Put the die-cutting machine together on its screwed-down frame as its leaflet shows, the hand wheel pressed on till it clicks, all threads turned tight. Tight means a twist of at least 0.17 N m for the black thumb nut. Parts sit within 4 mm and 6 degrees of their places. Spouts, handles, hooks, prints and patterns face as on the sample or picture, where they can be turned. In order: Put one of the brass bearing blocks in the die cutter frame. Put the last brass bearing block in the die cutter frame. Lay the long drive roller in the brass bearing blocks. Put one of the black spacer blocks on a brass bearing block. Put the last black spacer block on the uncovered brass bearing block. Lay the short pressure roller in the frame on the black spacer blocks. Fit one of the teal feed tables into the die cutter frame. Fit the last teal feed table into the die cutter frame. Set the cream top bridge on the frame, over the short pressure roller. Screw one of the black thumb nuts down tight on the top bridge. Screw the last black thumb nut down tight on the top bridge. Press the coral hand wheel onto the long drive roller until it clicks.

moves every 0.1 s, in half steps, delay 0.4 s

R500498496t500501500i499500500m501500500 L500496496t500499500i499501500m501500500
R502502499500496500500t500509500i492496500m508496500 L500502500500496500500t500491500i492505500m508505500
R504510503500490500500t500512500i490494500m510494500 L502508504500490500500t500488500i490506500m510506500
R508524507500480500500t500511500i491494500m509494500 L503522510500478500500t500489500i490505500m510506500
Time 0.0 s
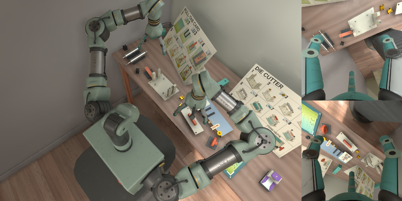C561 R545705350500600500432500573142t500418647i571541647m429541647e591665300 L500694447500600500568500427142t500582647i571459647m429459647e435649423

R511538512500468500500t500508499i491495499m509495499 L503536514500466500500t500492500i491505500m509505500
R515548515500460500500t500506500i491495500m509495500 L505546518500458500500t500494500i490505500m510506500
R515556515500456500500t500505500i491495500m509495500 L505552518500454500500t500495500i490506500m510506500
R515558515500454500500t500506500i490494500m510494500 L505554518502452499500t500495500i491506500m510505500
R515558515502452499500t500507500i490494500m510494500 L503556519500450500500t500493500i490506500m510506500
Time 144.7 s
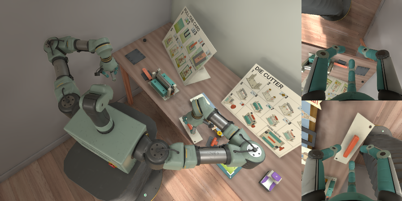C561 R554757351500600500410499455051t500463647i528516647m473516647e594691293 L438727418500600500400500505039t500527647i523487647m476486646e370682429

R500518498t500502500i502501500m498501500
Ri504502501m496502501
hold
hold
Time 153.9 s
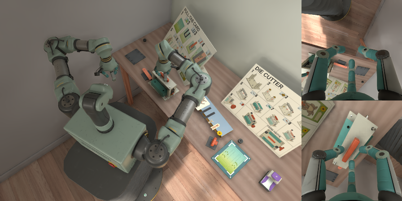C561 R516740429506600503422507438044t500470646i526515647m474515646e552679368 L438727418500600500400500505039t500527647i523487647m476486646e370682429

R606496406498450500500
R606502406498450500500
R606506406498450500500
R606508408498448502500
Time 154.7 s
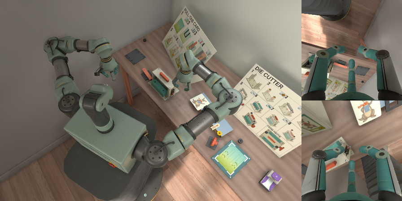C561 R545735404503600504460505408044t500470646i526515647m474515646e577673343 L438727418500600500400500505039t500527647i523487647m476486646e370682429

R606514408498450500500
R604514408498448500500
R604516408496448499500
R604516408498448498500
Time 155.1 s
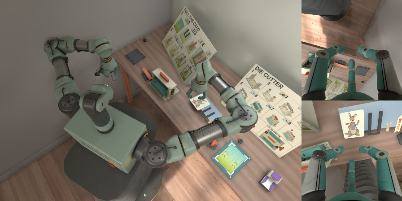C561 R563737389501600504488504401044t500470646i526515647m474515646e587673324 L438727418500600500400500505039t500527647i523487647m476486646e370682429

R604516408498448498500
R604518408498450500500
R604518408498450498500
R602520408498448498500
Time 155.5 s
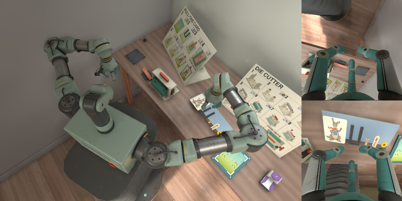C561 R580740374500600503517503402044t500470646i526515647m474515646e592675305 L438727418500600500400500505039t500527647i523487647m476486646e370682429

R603522410498448498500
R603524410498448498500
R603524410498448498500
R597526413500450498500
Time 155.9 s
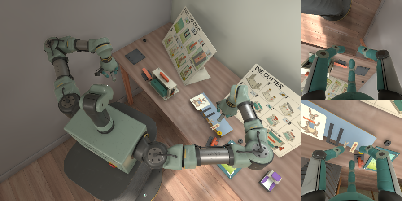C561 R598743359499600502544502410044t500470646i526515647m474515646e593677290 L438726418500600500400500505039t500527647i523487647m476486646e370682429

R586526422500454498500
R571528435500462498500
R552526453498470498500
R533522471498480498500
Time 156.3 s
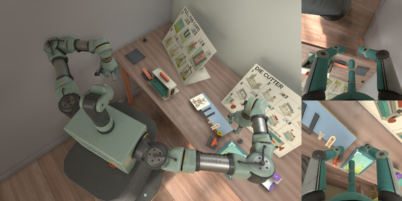C561 R615748345499600500569501427044t500470646i526515647m474515646e592680279 L438726418500600500400500505039t500527647i523487647m476486646e370682429

R515516485500488498500
R505510493500494498500
hold
hold
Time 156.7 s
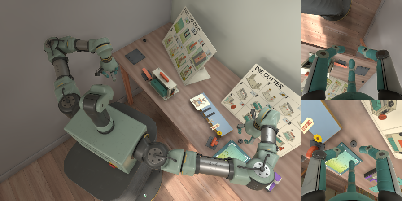C561 R627753334499600500582501443044t500470646i526515647m474515646e592683274 L438726417500600500400500505039t500527647i523487647m476486646e370682429

hold
hold
hold
R496496501
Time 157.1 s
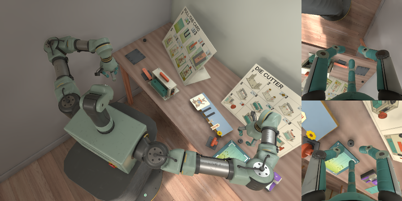C561 R628755333500600500585500447044t500470646i526515647m474515646e592683274 L438726418500600500400500505039t500527647i523487647m476486646e370682429

R494494501
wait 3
R496512499t500502500i498498500m502499500
R496530501i496498499m503498499
R494552499t500506498i492495497m508496497
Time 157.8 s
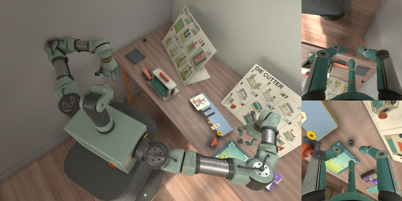C561 R628755333500600500584500446044t500470646i526515647m474515646e592683274 L438726418500600500400500505039t500527647i523487647m476486646e370682429

R496564501t500501500i498499500m501499500
R496564499t500504499i495497498m505497499
R498554500t500500501i500500501m500500501
R498540498t500499501i503502501m498501501
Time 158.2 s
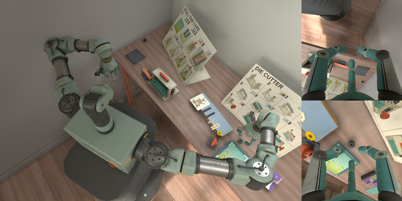C561 R628757333500600500584500447039t500472646i523514646m476514646e592684274 L438726418500600500400500505039t500527647i523487647m476486646e370682429

R498530498
R498520498m497502501
R498512498
R498504500
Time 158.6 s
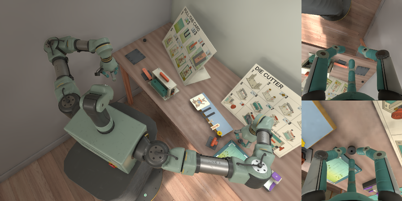C561 R628768334500600499584500446031t500475646i520511645m480511645e592687276 L438726418500600500400500505039t500527647i523487647m476486646e370682429

hold
hold
hold
Rt500508500i493496500m507496500
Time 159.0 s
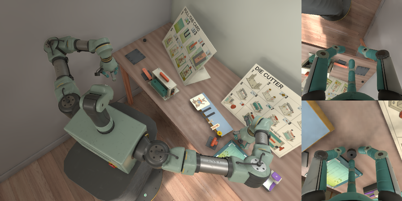C561 R628772333500600500584500446038t500473647i523514646m477513646e592689277 L438726418500600500400500505039t500527647i523487647m476486646e370682429

Rt500512500i490494500m510494500
Rt500512500i490494500m510494500
Rt500503499i497498499m503498499
Rt500504497i494496496m507496496
Rt500508495i489493493m511493493
R498490498t500509495i488493493m512493493
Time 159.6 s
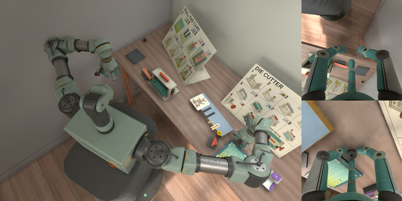C561 R628772334500600500584500446027t500479647i519511647m481511647e592689277 L438726418500600500400500505039t500527647i523487647m476486646e370682429

R498476498t500509495i489494494
R498452498e498480498
R498430498
R496420501500498500500
